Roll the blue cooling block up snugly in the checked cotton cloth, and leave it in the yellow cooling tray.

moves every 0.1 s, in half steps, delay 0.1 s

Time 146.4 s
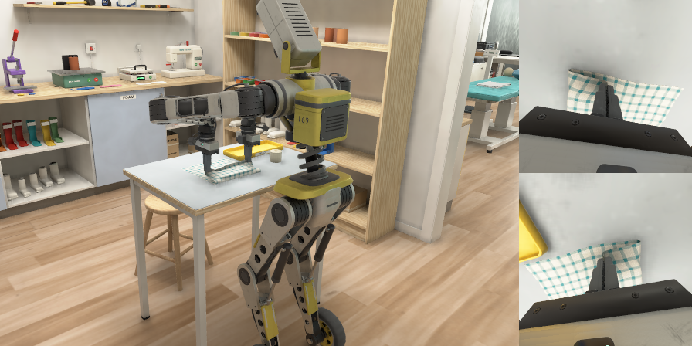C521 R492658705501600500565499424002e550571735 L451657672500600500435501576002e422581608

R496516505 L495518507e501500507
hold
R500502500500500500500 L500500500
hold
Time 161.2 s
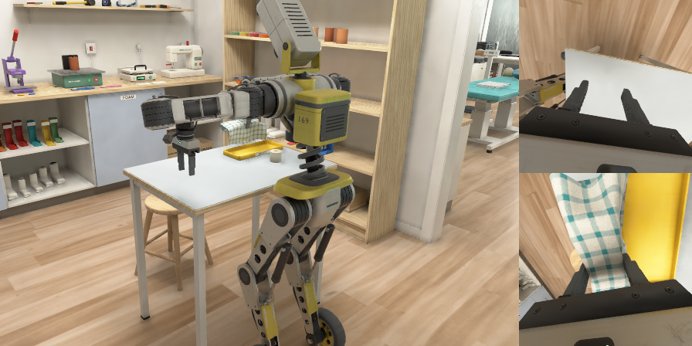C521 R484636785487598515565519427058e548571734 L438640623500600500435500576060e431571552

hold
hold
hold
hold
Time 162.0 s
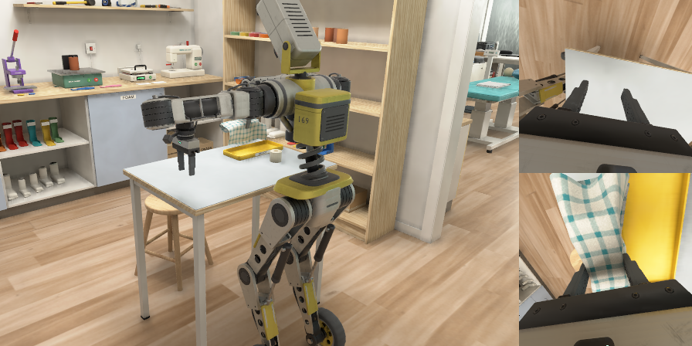C521 R484636785487598515565519427058e548571734 L438640623500600500435500576060e431571552

hold
hold
hold
hold
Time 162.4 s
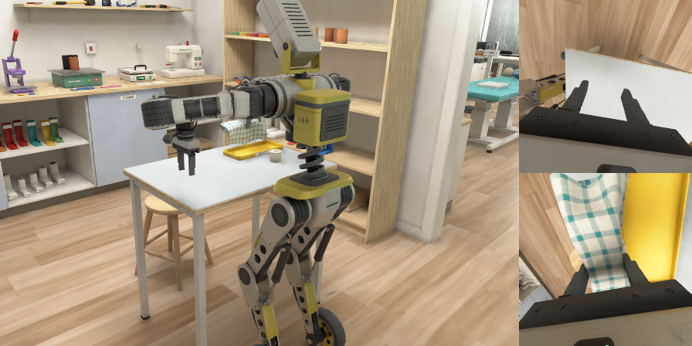C521 R484636785487598515565519427058e548571734 L438640623500600500435500576060e431571552

hold
hold
hold
hold
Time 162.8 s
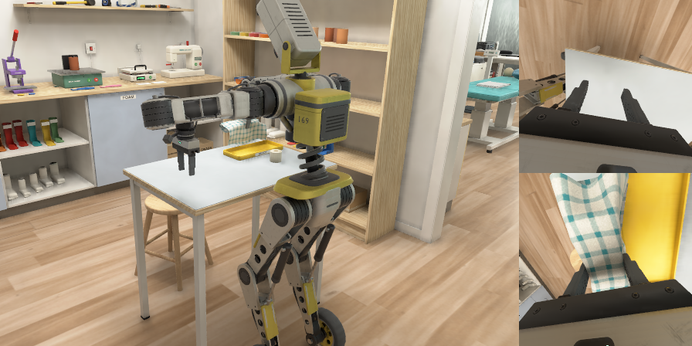C521 R484636785487598515565519427058e548571734 L438640623500600500435500576060e431571552

hold
hold
R504514495
R509530489
R520544480498498499500
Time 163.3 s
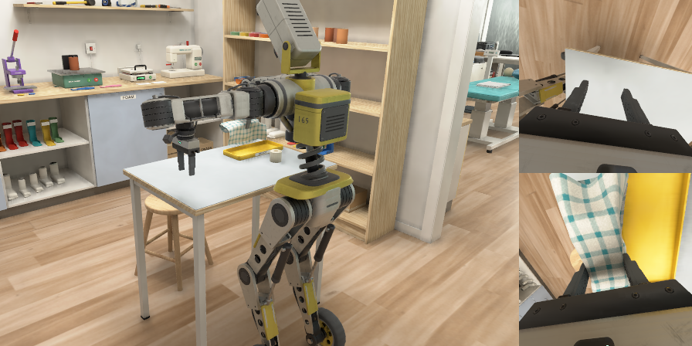C521 R484637785487598515565519427058e549572734 L438640623500600500435500576060e431571552

R526548470495500496500
R533546464491500492500
R535540461487500490500e522506505
R535538461487500490500e520504504
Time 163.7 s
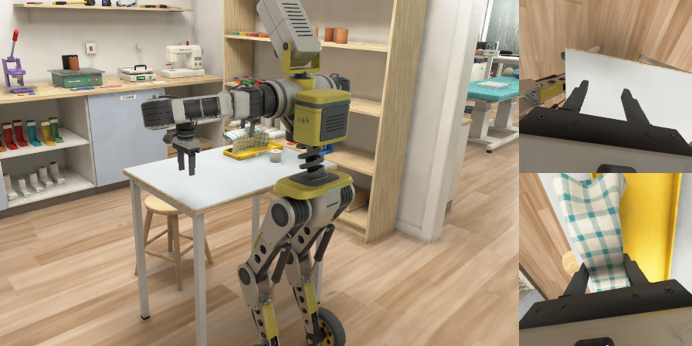C521 R490647779490599511566515426058e555575736 L438640623500600500435500576060e431571552

R532538466489500491500
R526538470491500492500
R521538477492500492500
R516536483493500495500
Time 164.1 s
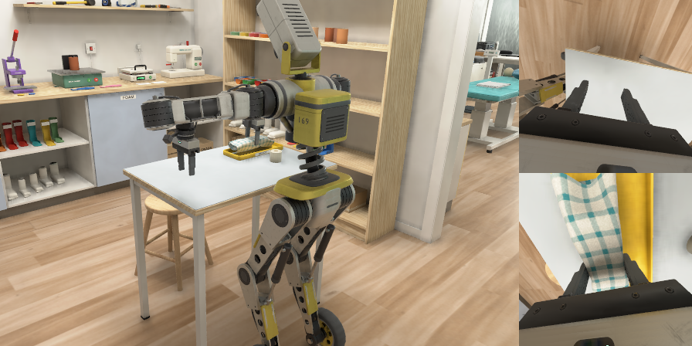C521 R496655771497600503567504426057e558577737 L438640623500600500435500576060e431571552

R511530490497500497500
R505522493
R502514496
R501508498
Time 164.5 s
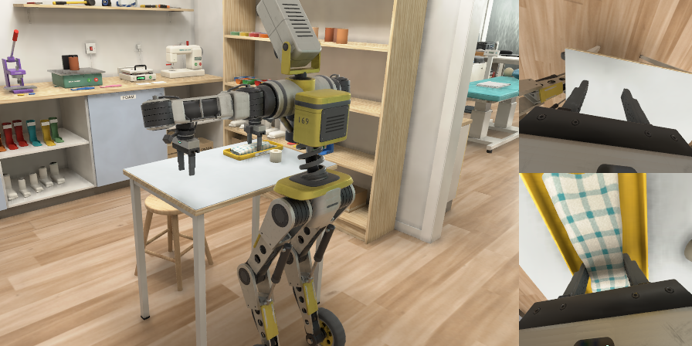C521 R499662769500600500567500426057e558580736 L438640623500600500435500576060e431571552

R501504498498500499500
hold
hold
hold
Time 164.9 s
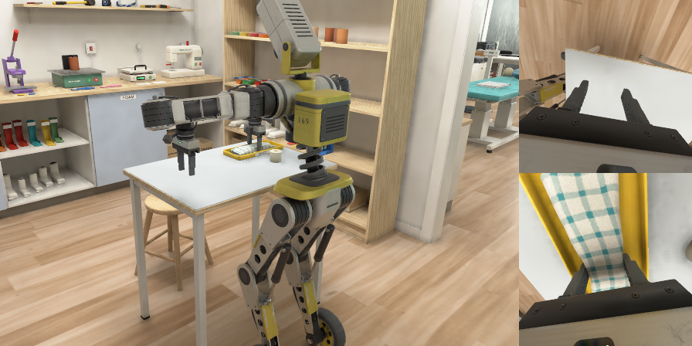C521 R499663768500600500567500426057e558581736 L438640623500600500435500576060e431571552

R502504501500500500520
hold
hold
hold
R500494500
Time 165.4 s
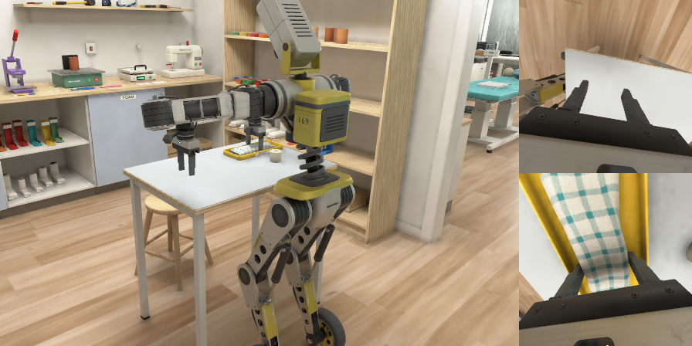C521 R499663768500600500567500426077e558581736 L438640623500600500435500576060e431571552

R500476500
R501454498
R505428493
R513410486500500500506
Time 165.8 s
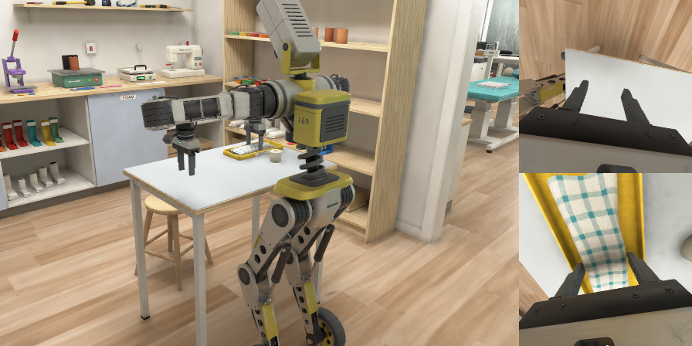C521 R499658768500600500567500426077e559578737 L438640623500600500435500576060e431571552

R521402477
R529400469500500500508
R533400464
R530406465e546450500
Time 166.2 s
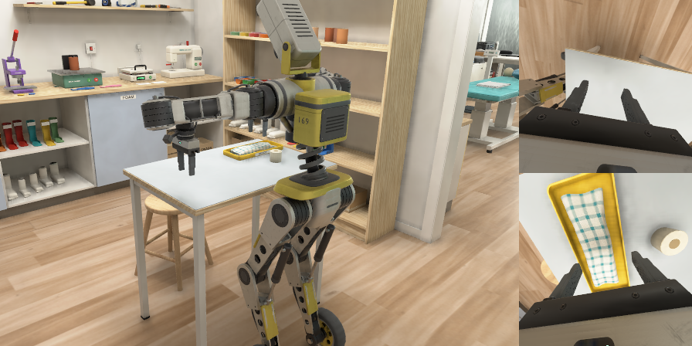C521 R503638764500600501567501426090e570567739 L438640623500600500435500576060e431571552

R525426472
R518448479
R508476491
hold
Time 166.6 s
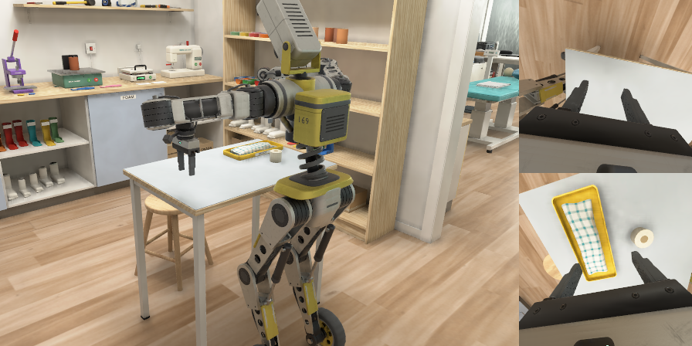C521 R509622758500600501567501426090e579559739 L438640623500600500435500576060e431571552

R500500500
hold
hold
hold
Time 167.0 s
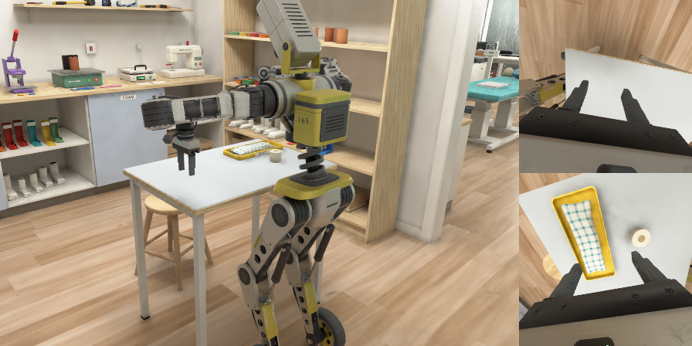C521 R509621757500600500567500426090e579558739 L438640623500600500435500576060e431571552

hold
hold
hold
hold
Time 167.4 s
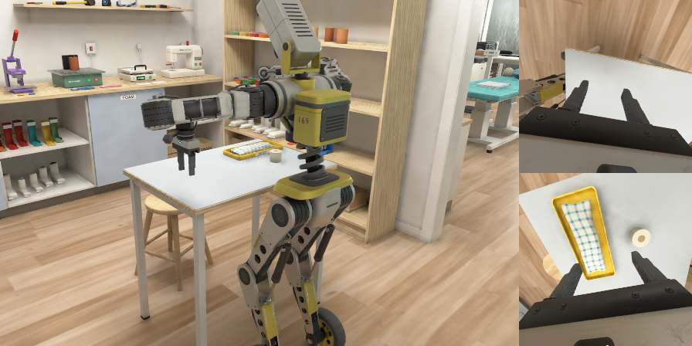C521 R509621757500600500567500426090e579558739 L438640623500600500435500576060e431571552

hold
hold
hold
hold
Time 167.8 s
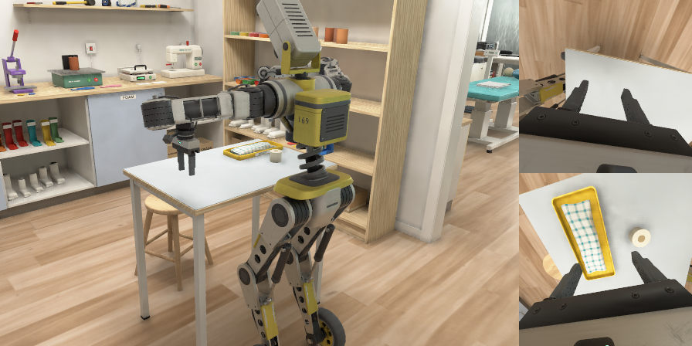C521 R509621757500600500567500426090e579558739 L438640623500600500435500576060e431571552

done
